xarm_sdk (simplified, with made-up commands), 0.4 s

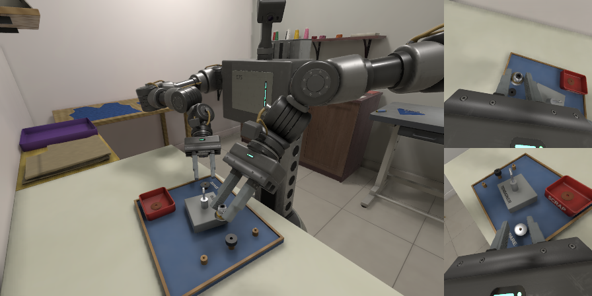R 503 149 56, 46 64 -62, 81 -59 0, 38. L 615 353 124, 75 -8 -66, -10 -99 0, 28. Camera 816 581 388, -60 -68 -42, -74 67 -3
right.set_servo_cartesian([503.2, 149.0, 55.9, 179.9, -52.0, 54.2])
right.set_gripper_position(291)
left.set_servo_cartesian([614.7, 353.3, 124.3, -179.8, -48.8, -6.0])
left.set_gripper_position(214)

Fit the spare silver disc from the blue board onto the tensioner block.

right.set_servo_cartesian([503.5, 148.4, 39.1, 180.0, -52.0, 54.0])
right.set_gripper_position(268)
left.set_servo_cartesian([614.8, 353.3, 124.3, -179.8, -48.8, -6.0])
left.set_gripper_position(168)
